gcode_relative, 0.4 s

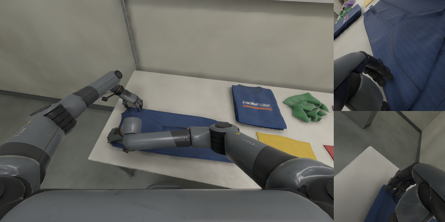R 370 252 852, 0 1 -100, 18 98 1, 60, tips 17 8 124, 27 85 125, 6 85 125, -16 85 121. L 606 219 849, 0 1 -100, 16 99 1, 60, tips 17 -9 124, 27 -85 125, 6 -85 124, -16 -85 121. Base. Head 0 55. Camera 122 0 1506, 57 0 -82, 0 -100 0

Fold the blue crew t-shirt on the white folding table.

T1 G91 G1 X-0.3 Y0.6 Z-1.7
T2 G91 G1 X0.1 Y0.3 Z-2.7 A0.0 B0.0 C0.0 S60.1
